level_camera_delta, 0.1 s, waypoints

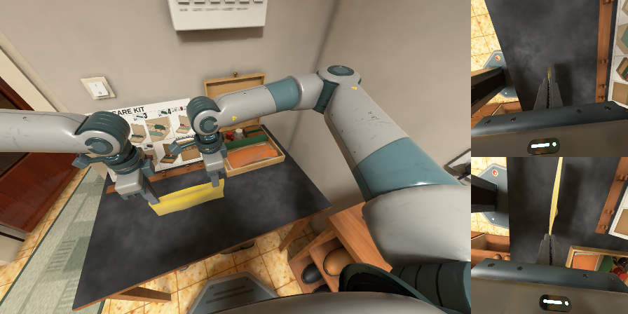R -70 451 315, 0 100 0, -33 0 95, 3. L -257 452 250, 0 100 0, -33 0 94, 3. Head -11 46. Camera 597, 0 72 69, 100 0 0

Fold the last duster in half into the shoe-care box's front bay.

R569499535500500500497 L570498535500500500497 E496499
